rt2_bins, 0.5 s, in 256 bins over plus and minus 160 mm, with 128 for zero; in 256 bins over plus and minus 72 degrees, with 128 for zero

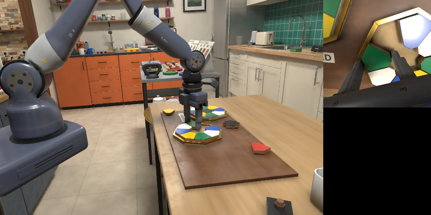R 395 -378 36, 0 0 -100, -54 -84 0, 55. Base. Camera -330 -664 348, 83 47 -30, 48 -88 -5

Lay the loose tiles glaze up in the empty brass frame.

0 140 145 152 128 128 126 107 128 128 128
